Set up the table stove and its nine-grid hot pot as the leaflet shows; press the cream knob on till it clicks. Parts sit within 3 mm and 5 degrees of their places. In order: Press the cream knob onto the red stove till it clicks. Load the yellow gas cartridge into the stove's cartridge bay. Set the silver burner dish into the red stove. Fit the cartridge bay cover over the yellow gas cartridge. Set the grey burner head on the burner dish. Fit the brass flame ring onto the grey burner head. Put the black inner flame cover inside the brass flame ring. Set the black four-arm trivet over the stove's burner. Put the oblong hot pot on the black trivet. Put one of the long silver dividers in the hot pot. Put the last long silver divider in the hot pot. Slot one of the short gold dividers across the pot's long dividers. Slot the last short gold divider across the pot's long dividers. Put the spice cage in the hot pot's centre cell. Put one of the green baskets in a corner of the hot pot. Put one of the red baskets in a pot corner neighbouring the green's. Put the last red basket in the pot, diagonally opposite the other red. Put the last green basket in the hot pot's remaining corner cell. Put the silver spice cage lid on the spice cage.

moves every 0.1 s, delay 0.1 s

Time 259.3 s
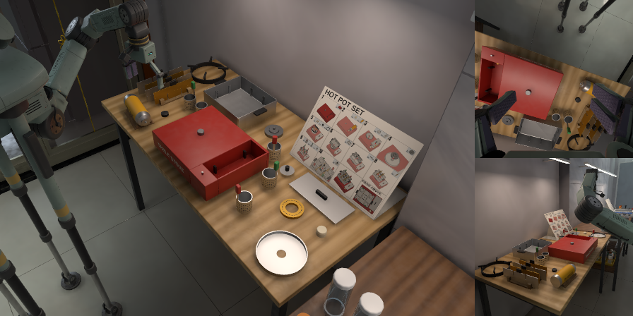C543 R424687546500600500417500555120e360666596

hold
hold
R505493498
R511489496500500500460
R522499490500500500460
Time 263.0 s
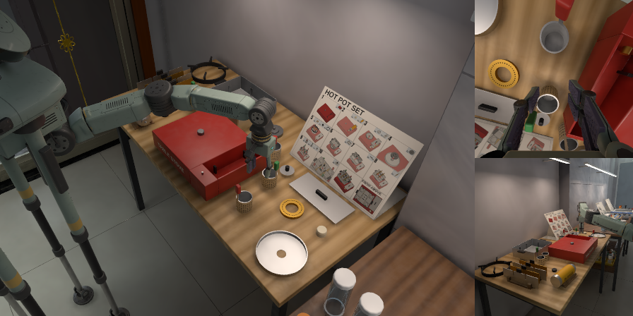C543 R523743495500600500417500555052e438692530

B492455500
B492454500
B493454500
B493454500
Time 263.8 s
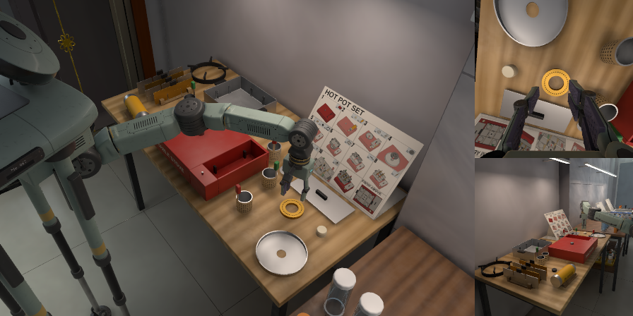C543 R551743469500600500417500555052e466692505

B494461500
B494464500
B495466500
B495470500
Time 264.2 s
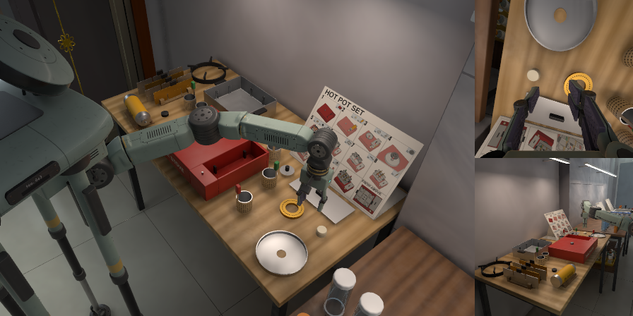C543 R562743458500600500417500555052e478692493

B495473500
B496478500
B497483500
B498487500
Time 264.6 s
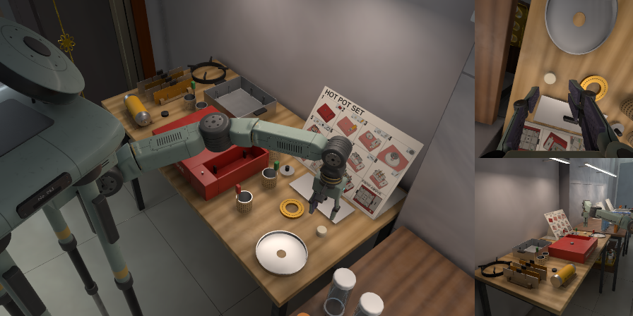C543 R570743451500600500417500555052e486692486

B499491500
hold
hold
hold
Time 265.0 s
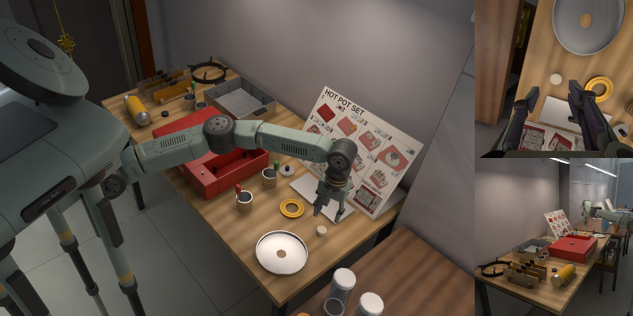C543 R573743449500600500417500555052e490692483

hold
hold
R500511500
R499522501
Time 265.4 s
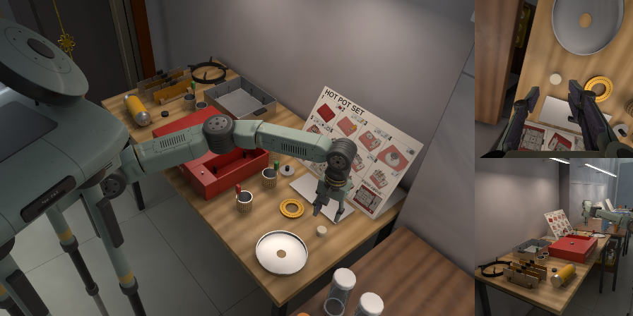C543 R572743449500600500417500555052e489692483

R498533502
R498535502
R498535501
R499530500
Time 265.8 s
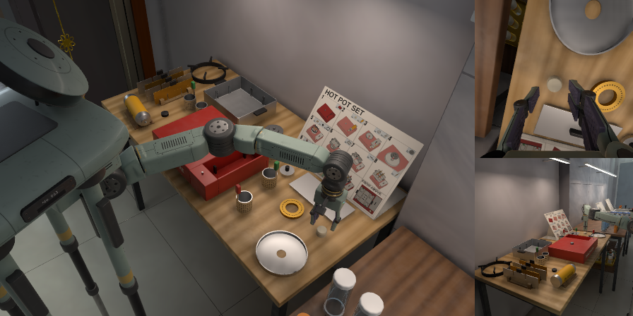C543 R572756449500600500417500555052e489698486

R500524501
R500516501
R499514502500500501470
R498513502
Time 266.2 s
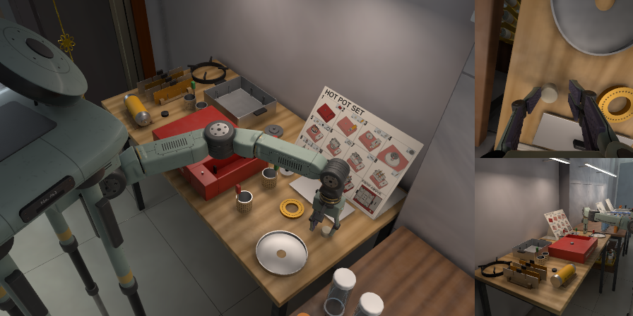C543 R572762449502600499417502555053e489701487

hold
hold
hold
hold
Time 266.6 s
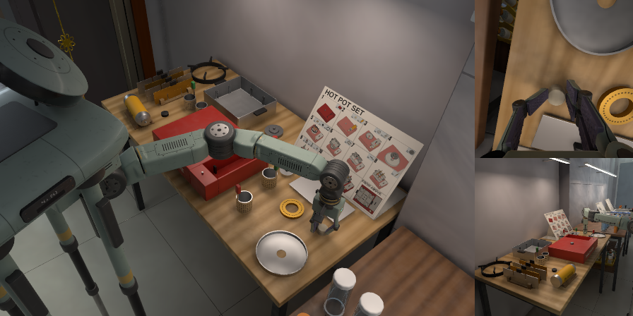C543 R572763449502600499417502555044e489702488

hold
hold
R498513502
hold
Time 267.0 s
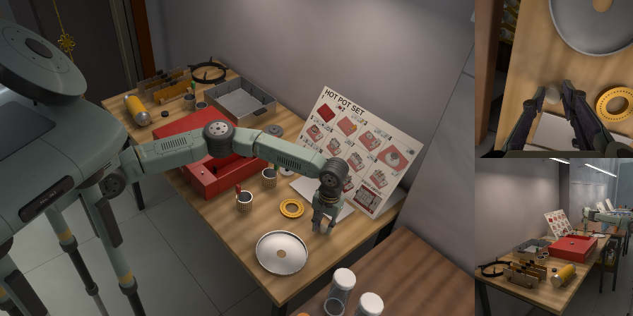C543 R572761449502600499417502555031e489701488

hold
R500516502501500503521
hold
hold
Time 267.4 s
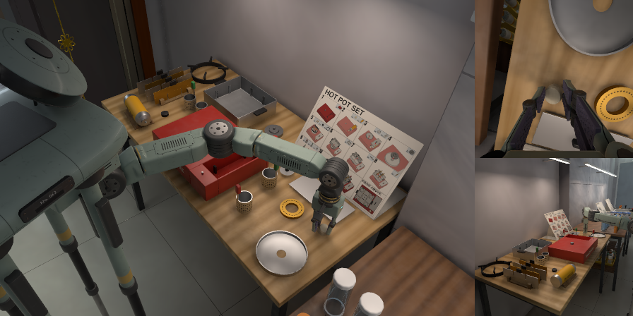C543 R572761449502600500417502556034e489701488

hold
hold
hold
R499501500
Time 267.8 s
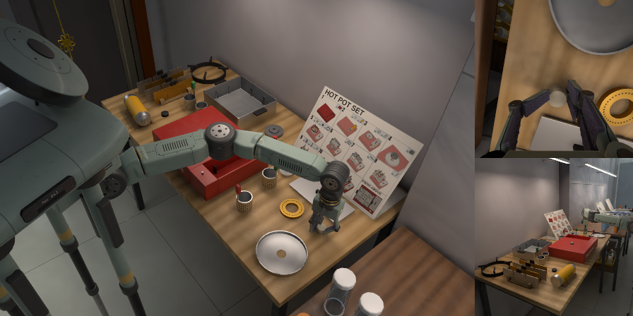C543 R572764449500600500417500555048e489703487

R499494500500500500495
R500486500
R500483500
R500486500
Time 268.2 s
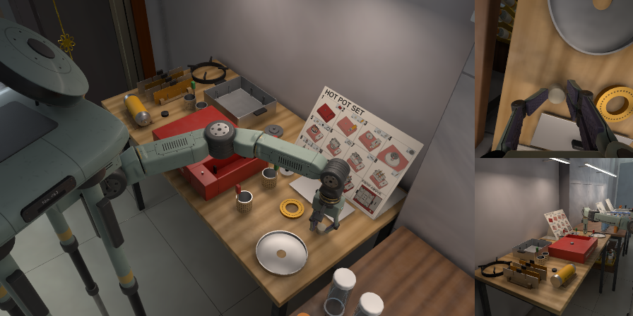C543 R572761449501600500417500555047e489701487

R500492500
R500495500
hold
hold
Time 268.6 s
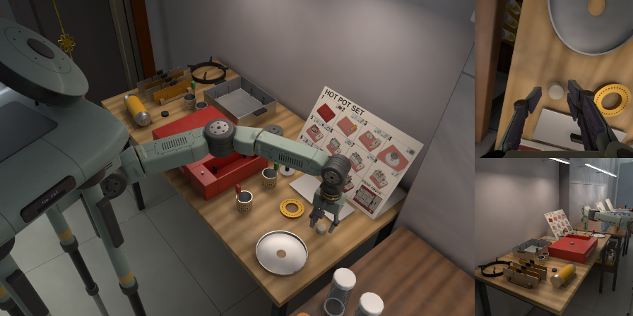C543 R572758449500600500417500555050e489699487

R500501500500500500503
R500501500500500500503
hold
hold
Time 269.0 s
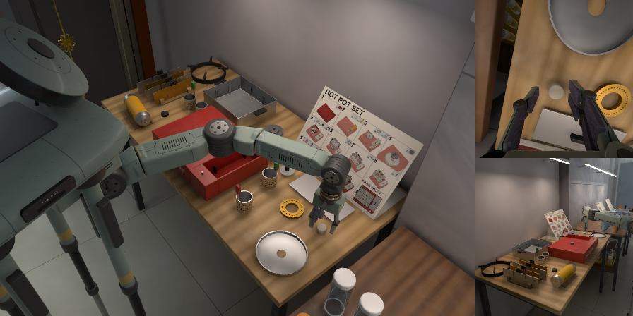C543 R571758449500600500417500555053e489699487

hold
R501493502
R501489504
R501495506
R501506507
R501509506
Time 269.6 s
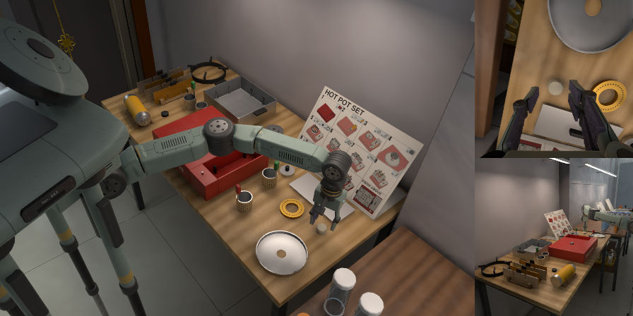C543 R572755451501600500417500555053e489698487

R500505502
hold
hold
hold
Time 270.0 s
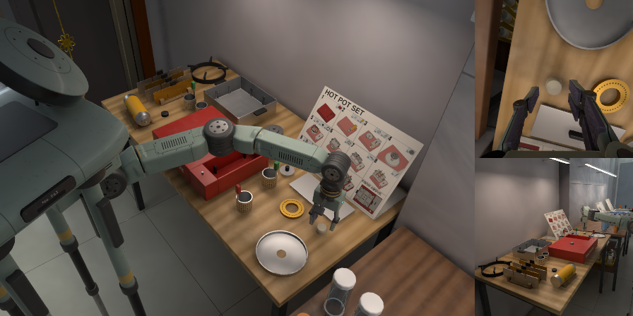C543 R572758452500600500417500555053e489699488

R500509500
R500517500500499501500
R500520500
R500514499
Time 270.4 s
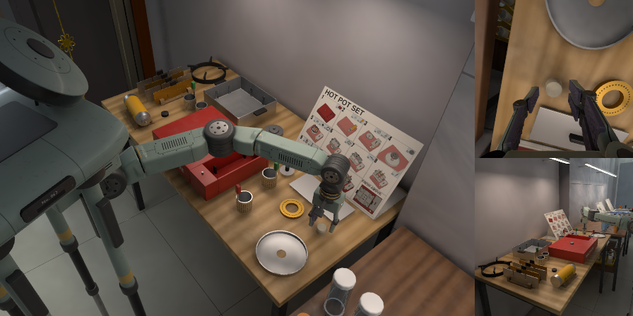C543 R572761452500600500416500555053e489701488

R500508500
hold
hold
R500499500500500500470
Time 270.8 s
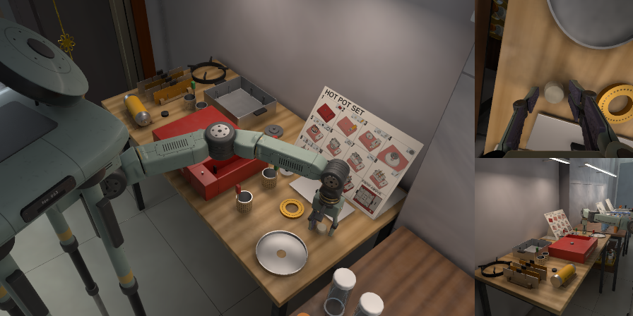C543 R572765452499600500416499555053e489703488

hold
R500500500
hold
hold
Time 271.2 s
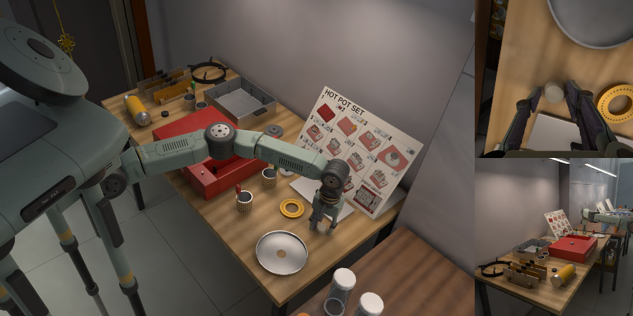C543 R572765452499600500416499555042e489703488

hold
hold
hold
hold
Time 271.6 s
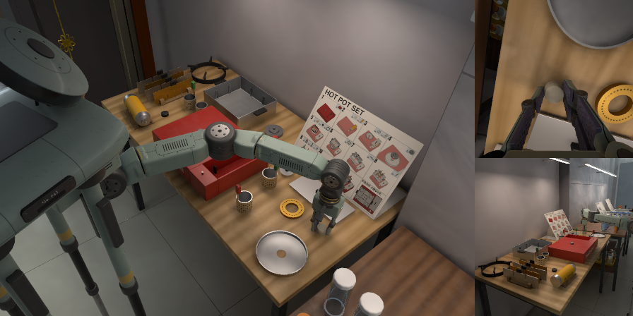C543 R572765452499600500416499555034e489703488

hold
R498486501
R495471502
R486458506500498500500
R475456511500497500500
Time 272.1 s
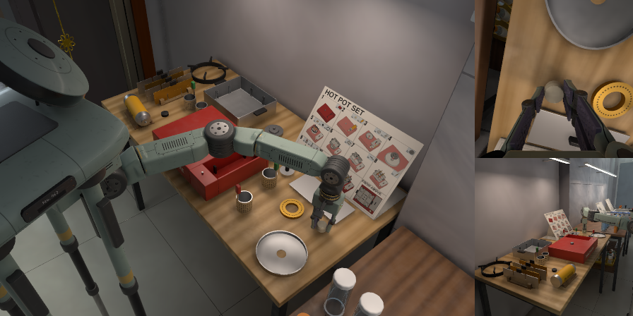C543 R571759452500600500416500555034e489700489

R460459519500495500500
R448466524500494501500
R441470527500492501500
R440472527499492502500
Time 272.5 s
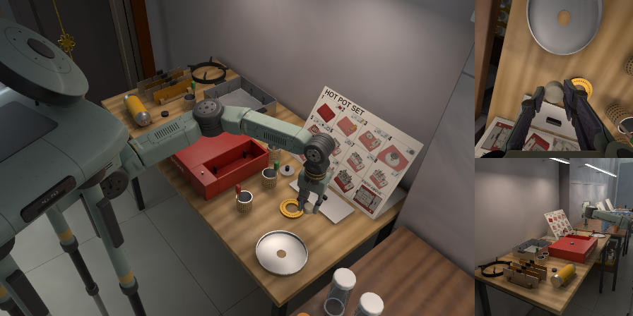C543 R556743459501600501413501549034e479690505

R438474528499492502500
R438477528499492502500
R435481529500492502500
R435486529500492502500
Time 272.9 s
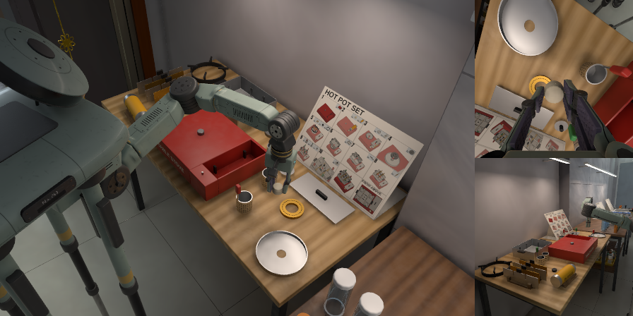C543 R532732470501600500408501539034e459683524

R435491530500492502500
R434496530499491502500
R434501529499491502500
R435505529500491501500
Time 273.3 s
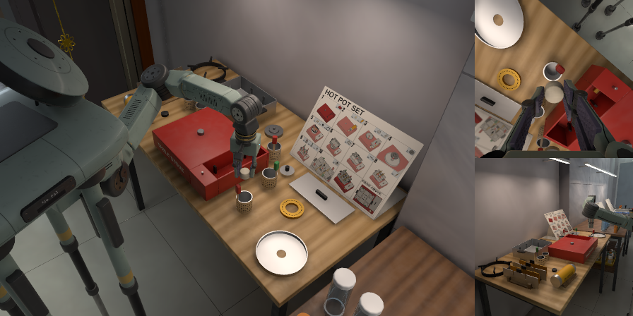C543 R505728482500600500404500528034e434680537

R437510529500492501500
R442516526499493501500
R457519520499495502500
R471519513500496501500
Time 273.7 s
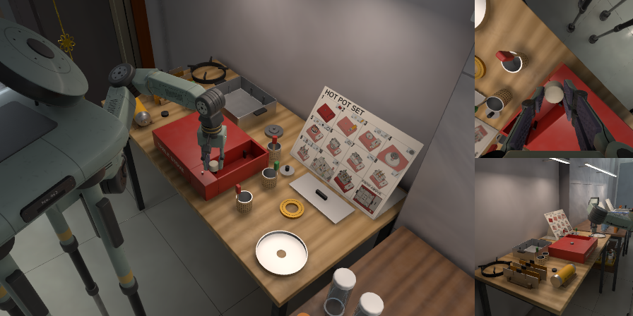C543 R480732494500600500401500517034e405685543

R485513506
R494506502
R500501501
hold
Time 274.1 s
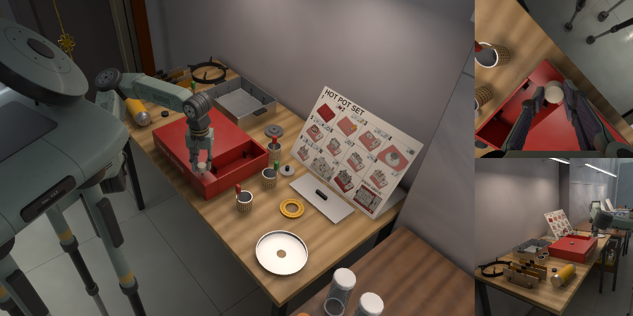C543 R472738497500600500401500513034e396689544

hold
hold
R500505499
R500509499
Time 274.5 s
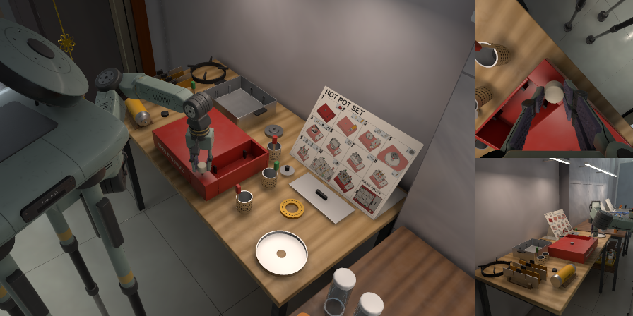C543 R472738497499600500401500513034e396689544

R500512500
R500511500
R499509500
R500507500
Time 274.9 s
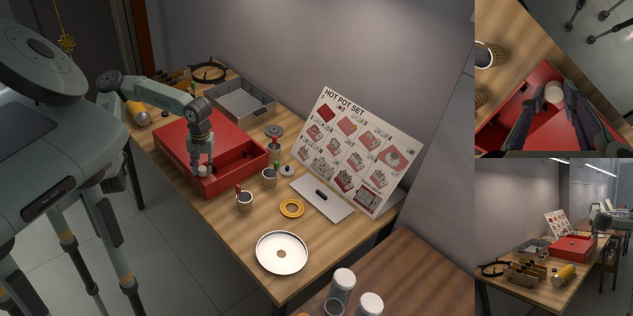C543 R472742497499600500401499513034e396691544

R500504500
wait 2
R500501500
hold
R500503500
R500505500
R500507500
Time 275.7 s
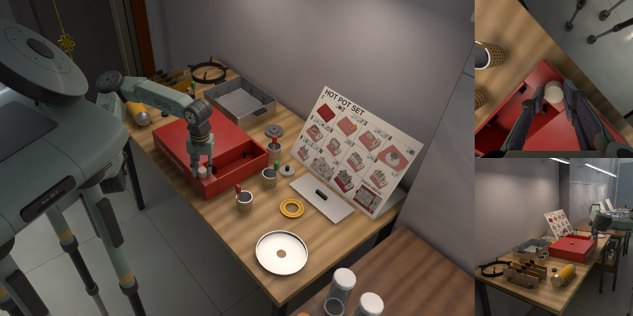C543 R472743497500600500401500513034e396692545

R500508500
R500508500
hold
R500504500
R500501500
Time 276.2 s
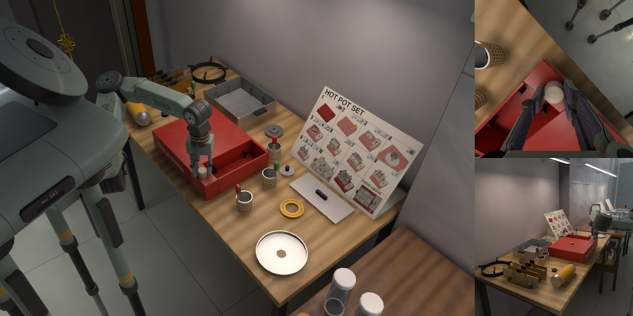C543 R472744497500600500401500514034e396692545

R500499500
R500497500
R500496500
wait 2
R500496500500500501512
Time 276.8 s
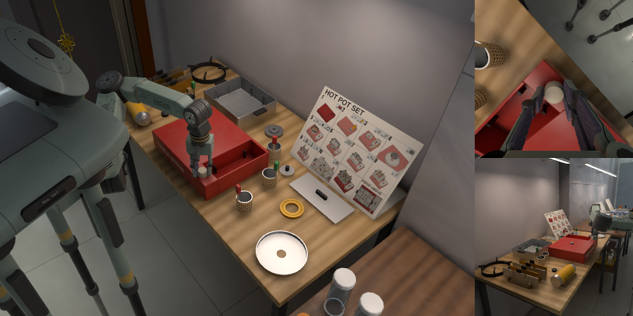C543 R472744497500600500401500514034e395692545

hold
hold
hold
hold
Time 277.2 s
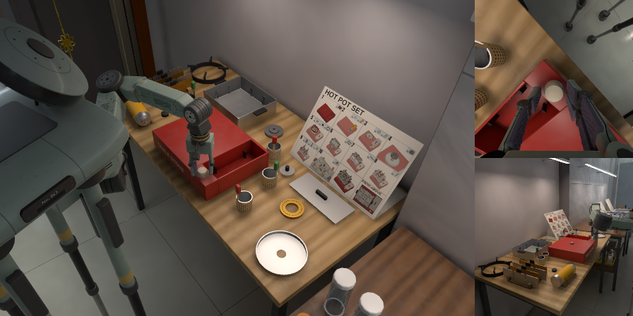C543 R472743497499600500401500514046e396691544

hold
R500493500
R499481500
R497470504500499500530
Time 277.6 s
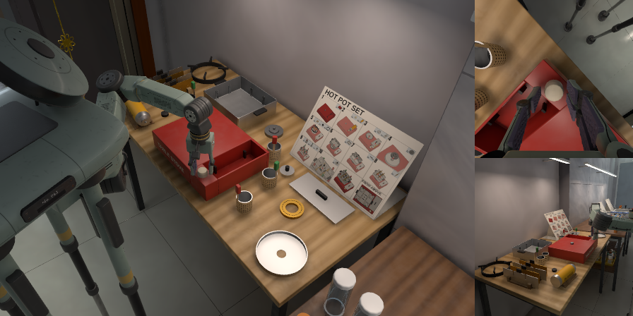C543 R472741497499600500401499514046e396691544

R492465511500498500500
R484471522500496500500e470484491
R475484534500494500500e454487487
R468496545500492500500e445500486
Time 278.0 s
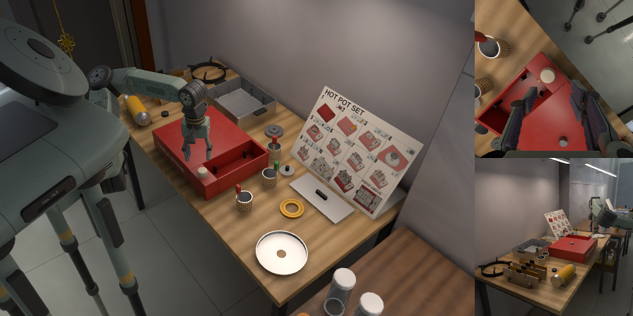C543 R468729503500600500400500510063e390685542

R463504553500491500500e440500480
R460509556500491501500e442502477
R458510558500490501500e448505476
R459510556500490500500e456500474
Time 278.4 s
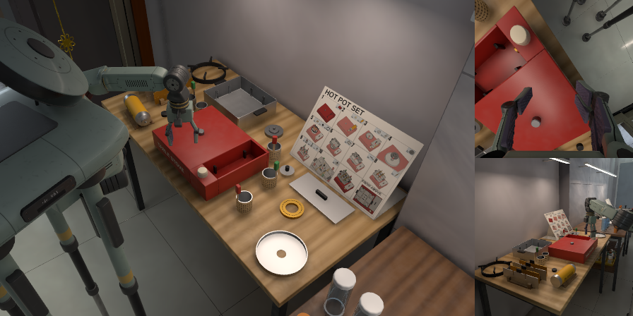C543 R452730524500600499400500497076e366685534

R458510558501490500500e462498474
R459509557501490500500
R459509558501490501500
R460510557501490501500
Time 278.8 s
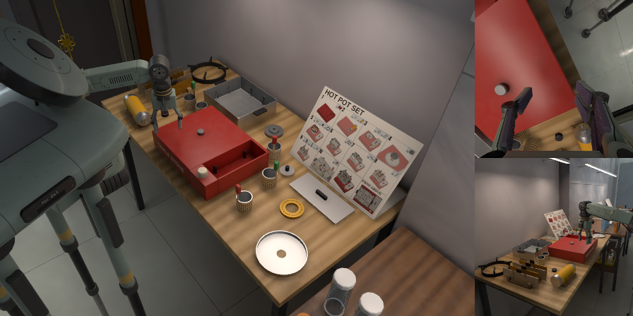C543 R435734548500600499401500483076e350687525

R459510558501490501500
R460509557501490500500
R460509557501490500500
R460510558501490500500
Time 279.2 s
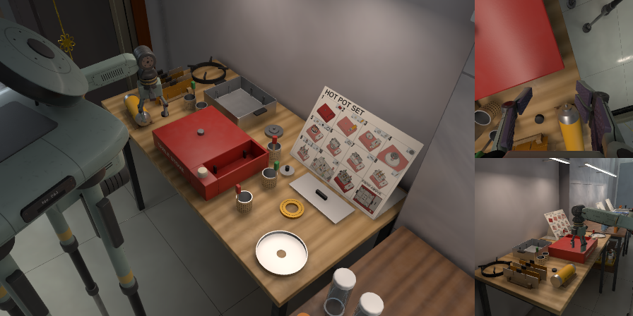C543 R418738572500600498405500469076e345691522

R461510557501491501500
R461510557501491501500
R462511554501491501500
R468512547502492501500
